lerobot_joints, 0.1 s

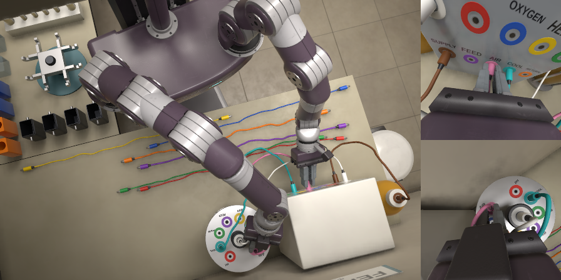R joints -28 60 -5 76 133 -43 -83, 618 -15 244, 46 -32 -83, -57 -82 0, 14. L joints 19 25 84 58 -41 -47 -159, 523 234 110, 80 -23 -55, -17 -97 16, 14. Torso joints 792. Base. Camera 437 -77 1343, -13 6 -99, 41 91 0
{"right_j1.pos": -28.3, "right_j2.pos": 59.5, "right_j3.pos": -5.3, "right_j4.pos": 76.4, "right_j5.pos": 132.9, "right_j6.pos": -42.8, "right_j7.pos": -83.3, "right_grip.pos": 15, "left_j1.pos": 18.8, "left_j2.pos": 25.3, "left_j3.pos": 84.5, "left_j4.pos": 57.6, "left_j5.pos": -41.3, "left_j6.pos": -46.6, "left_j7.pos": -159.1, "left_grip.pos": 15, "t1.pos": 791.8, "forward.pos": 0.0, "left.pos": 0.0, "turn_left.pos": 0.0}

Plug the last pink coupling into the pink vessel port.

{"right_j1.pos": -28.2, "right_j2.pos": 59.2, "right_j3.pos": -5.2, "right_j4.pos": 76.7, "right_j5.pos": 132.1, "right_j6.pos": -42.3, "right_j7.pos": -82.5, "right_grip.pos": 0, "left_j1.pos": 18.7, "left_j2.pos": 25.2, "left_j3.pos": 84.6, "left_j4.pos": 57.7, "left_j5.pos": -41.1, "left_j6.pos": -46.6, "left_j7.pos": -159.1, "left_grip.pos": 0, "t1.pos": 792.3, "forward.pos": -0.2, "left.pos": 0.0, "turn_left.pos": 0.0}
